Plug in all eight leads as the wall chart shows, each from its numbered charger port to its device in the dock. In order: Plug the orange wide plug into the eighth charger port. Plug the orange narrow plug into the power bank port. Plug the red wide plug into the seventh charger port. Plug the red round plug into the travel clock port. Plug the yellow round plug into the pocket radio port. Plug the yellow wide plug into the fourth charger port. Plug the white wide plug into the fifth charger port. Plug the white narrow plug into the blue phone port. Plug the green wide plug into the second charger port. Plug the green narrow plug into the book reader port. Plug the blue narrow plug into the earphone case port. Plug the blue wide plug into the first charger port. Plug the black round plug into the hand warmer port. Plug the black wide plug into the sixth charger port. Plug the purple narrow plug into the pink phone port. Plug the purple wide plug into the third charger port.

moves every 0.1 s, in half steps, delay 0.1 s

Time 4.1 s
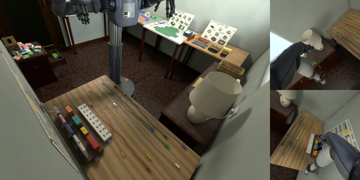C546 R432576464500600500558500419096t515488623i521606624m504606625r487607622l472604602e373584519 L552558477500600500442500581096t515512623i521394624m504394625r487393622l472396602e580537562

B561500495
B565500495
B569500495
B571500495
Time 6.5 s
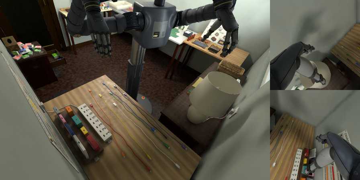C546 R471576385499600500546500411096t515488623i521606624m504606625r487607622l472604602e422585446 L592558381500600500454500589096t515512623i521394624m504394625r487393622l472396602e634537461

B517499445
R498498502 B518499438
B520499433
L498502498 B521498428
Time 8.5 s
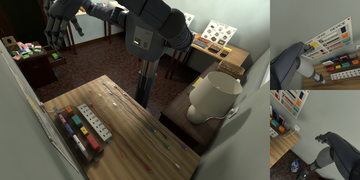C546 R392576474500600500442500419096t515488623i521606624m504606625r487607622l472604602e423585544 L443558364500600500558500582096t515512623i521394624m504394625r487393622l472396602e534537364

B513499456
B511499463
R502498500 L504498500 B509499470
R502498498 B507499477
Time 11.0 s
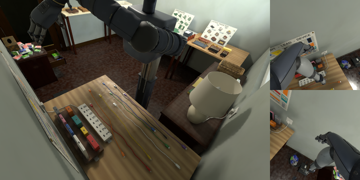C546 R390576491500600500430500429096t515488623i521606624m504606625r487607622l472604602e433584557 L418566389484588545571478567096t515512623i521394624m504394625r487393622l472396602e513547353

L498498556589484508500e518558465
L501486550598482504500e526564462
L505472540606478499500e528568464
L509460521614476493500e532574466
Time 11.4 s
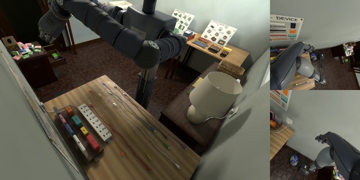C546 R390576491500600500430500429096t515488623i521606624m504606625r487607622l472604602e433584557 L416565403471543586567445550096t515512623i521394624m504394625r487393622l472396602e517559345

L512454499619474486500e538580467
L514452475625474480500e546580469
L517456449631476475500e548582475
L517468423634476471500e553580479
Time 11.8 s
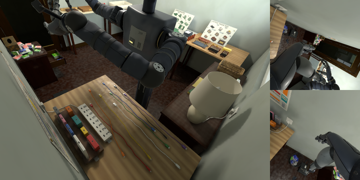C546 R390576491500600500430500429096t515488623i521606624m504606625r487607622l472604602e433584557 L417552404454468583556417499096t515512623i521394624m504394625r487393622l472396602e525574339

L518484401636476467500
L519508385638478463500
L522532374640480463500
L528562370640480465500
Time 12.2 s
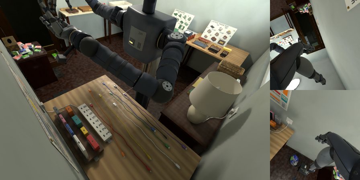C546 R390576491500600500430500429096t515488623i521606624m504606625r487607622l472604602e433585557 L420547382431429516545442432096t515512623i521394624m504394625r487393622l472396602e537590335

L536588371638478465500
L544612381634476467500e572560505
L553632396630474469500e573550507
L563644416626470470500e571542509
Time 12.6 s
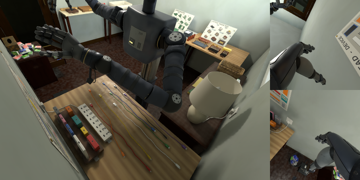C546 R390576491500600500430500429096t515488623i521606624m504606625r487607622l472604602e433585557 L427566353421470446552514416096t515512623i521394624m504394625r487393622l472396602e551604335

L574652435620466470500e569538514
L583654455610464473500e567532516
L592650472602460473500e565526516
L598642490592458472500e561518514
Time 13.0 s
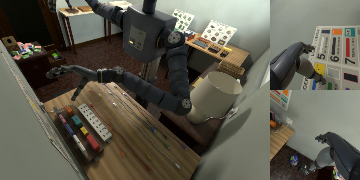C546 R390576491500600500430500429096t515488623i521606624m504606625r487607622l472604602e433584557 L443601338437542435574558465096t515512623i521394624m504394625r487393622l472396602e566612338

L600630504582456473500e555512514
L601616513572456473500e551510515
L600600522564458474500e545506513
L596586526554460474500e541502511
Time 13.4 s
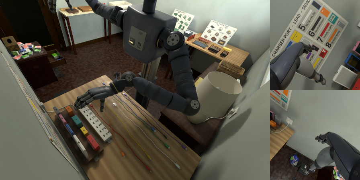C546 R391576491500600500430500429096t515488623i521606624m504606625r487607622l472604602e433584557 L465630339466585460585546525096t515512623i521394624m504394625r487393622l472396602e579615341

L590572526544464475500
L580558527536468476500
L570546526531472478500
L558534522523478482500
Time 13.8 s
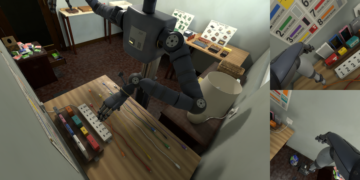C546 R391576491500600500430500429096t515488623i521606624m504606625r487607622l472604602e433584557 L485647346488598487579517559096t515512623i521394624m504394625r487393622l472396602e587615344

L543524517515484487500
L531516512509488491500
L516508507506494494500
hold
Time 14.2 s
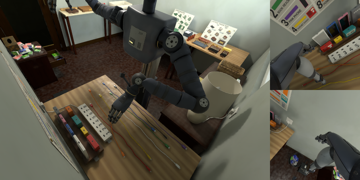C546 R391576491500600500430500429096t515488623i521606624m504606625r487607622l472604602e433584557 L495652350499600499571502570096t515512623i521394624m504394625r487393622l472396602e591615345

L500500500
L500500500500500500500
hold
hold
R500502500
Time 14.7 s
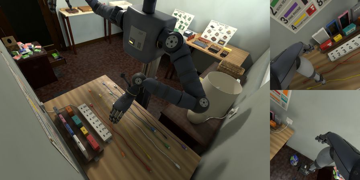C546 R390576491500600500430500429096t515488623i521606624m504606625r487607622l472604602e433584557 L496653351500600500570500571096t515512623i521394624m504394625r487393622l472396602e591615345

R498504500500502500500
R496510498500504498500
R494514498502504498500
R494520496502506496500e498512498
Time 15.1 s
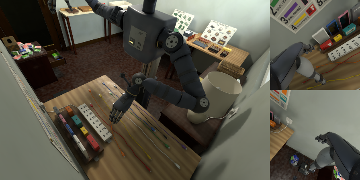C546 R390577491501600500429501430096t515488623i521606624m504606625r487607622l472604602e434585558 L496653351500600500570500571096t515512623i521394624m504394625r487393622l472396602e591615345

R492524497502508496500e498514498
R490530495502508496500e498514496
R488534493502508496500e500518498
R489538491502510496500e500516496
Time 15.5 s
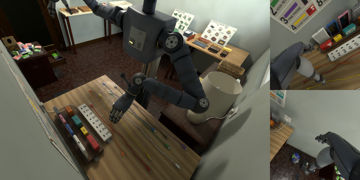C546 R388583490504600502425504434096t515488623i521606624m504606625r487607622l472604602e433587557 L496653351500600500570500571096t515512623i521394624m504394625r487393622l472396602e591615345

R489544491502510494500e500518496
R489548487502510494500e500518496
R489552485502512496500e497522492
R491554483504512496500e495524490
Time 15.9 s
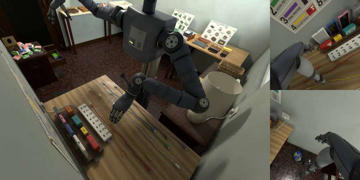C546 R386592488508600503420508440096t515488623i521606624m504606625r487607622l472604602e433590556 L496653351500600500570500571096t515512623i521394624m504394625r487393622l472396602e591615345

R493558478502510494500e495528488
R494560474502508494500e495526488
R496562470502508496500e495526488
R500564466504508496500e493528486
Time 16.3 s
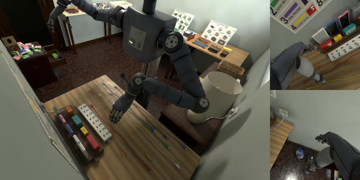C546 R384605483512599504417513446096t515488623i521606624m504606625r487607622l472604602e432596554 L496653351500600500570500571096t515512623i521394624m504394625r487393622l472396602e591615345

R504564462502506498500e493530482
R507562457502506498500e493532482
R511562455502504498500e491530479
R513560451e488528477
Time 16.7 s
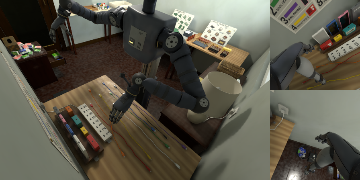C546 R386619475515599506414516451096t515488623i521606624m504606625r487607622l472604602e430602550 L496653351500600500570500571096t515512623i521394624m504394625r487393622l472396602e591615345

R519560447500500500500e488528475
R522556444e488528473
R524552442500498502500e486526471
R528548440500496502500e484524469
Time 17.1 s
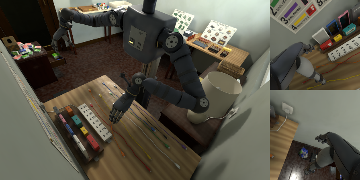C546 R390631463515599506414516451096t515488623i521606624m504606625r487607622l472604602e428607545 L496653351500600500570500571096t515512623i521394624m504394625r487393622l472396602e591615345

R532544440498494502500
R534540440498492504500
R538538441496492504500e486518469
R538534443496492504500e484510471
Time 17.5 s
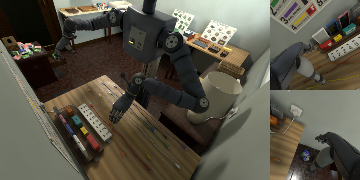C546 R396640451512599507417514447096t515488623i521606624m504606625r487607622l472604602e424612538 L496653351500600500570500571096t515512623i521394624m504394625r487393622l472396602e591615345

R541530445496492504500e484508471
R541524447496490506500e484508471
R541522453496490506500e484506473
R539520457496490504500e486504473
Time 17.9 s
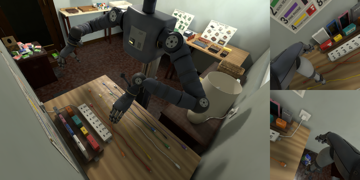C546 R405646439508600505420509441096t515488623i521606624m504606625r487607622l472604602e421614531 L496653351500600500570500571096t515512623i521394624m504394625r487393622l472396602e591615345

R537516459496490504500e486504475
R536514464496490504500e486502477
R534514470496490504500e487500479
R532512474496492504500e489498481
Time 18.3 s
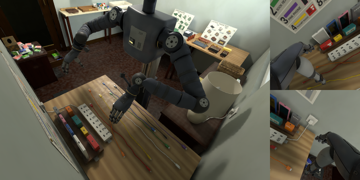C546 R413650431504600503424506435096t515488623i521606624m504606625r487607622l472604602e418615525 L496653351500600500570500571096t515512623i521394624m504394625r487393622l472396602e591615345

R531508476496492504500e491498483
R527506480496492504500e491498485
R521506485498494502500e491498487
R517506489498496502500e493498490
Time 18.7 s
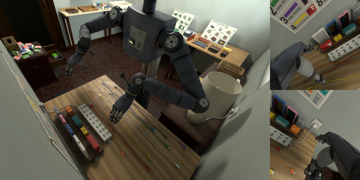C546 R419652426501600501428501431096t515488623i521606624m504606625r487607622l472604602e416615521 L496653351500600500570500571096t515512623i521394624m504394625r487393622l472396602e591615345

R513504491498496502500e495498492
R510502493e496498496
R506500496
hold
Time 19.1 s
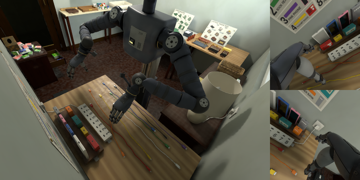C546 R421653425500600500429500429096t515488623i521606624m504606625r487607622l472604602e415615519 L496653351500600500570500571096t515512623i521394624m504394625r487393622l472396602e591615345

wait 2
Rm500499500
Ri498500500m500488501r500494501l500499500
Ri496500500m500457488r500467498l502482507
Ri495500500m502443464r502439474l505451500
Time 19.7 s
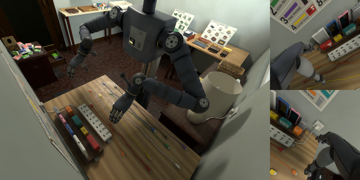C546 R421653425500600500429500429096t515488623i520606624m504597626r487602622l472602603e415615519 L496653351500600500570500571096t515512623i521394624m504394625r487393622l472396602e591615345

Rm502459455r502447453l507439474
Ri498500500m502482467r504472453l505458452
R500500500500498500500l503486463
Rm500498493r500499492l500500482
